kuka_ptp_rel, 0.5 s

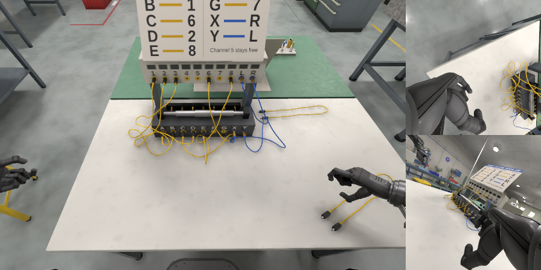R joints 41 99 -91 104 11 39 62, 337 -379 148, 14 45 -88, 74 54 39, 24, tips 14 15 90, 14 65 91, 6 37 62, -8 33 55, -18 32 50. L joints 77 104 -101 97 -41 62 -101, 360 439 238, 36 -92 -16, 0 -17 98, 23, tips 14 -15 91, 14 -64 92, 6 -37 62, -8 -34 55, -18 -33 50. Torso joints 863. Base. Head 0 53. Camera 126 0 676, 61 0 -80, 0 -100 0

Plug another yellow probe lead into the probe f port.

R: PTP_REL {A1 0.58, A2 -3.39, A3 -12.11, A4 -10.95, A5 8.72, A6 1.08, A7 1.33}
R: GRIP(24.3)
L: PTP_REL {A1 -0.07, A2 -0.23, A3 -0.36, A4 -0.19, A5 0.17, A6 -0.30, A7 -0.34}
L: GRIP(23.7)
SET_torso({t1 2.4})
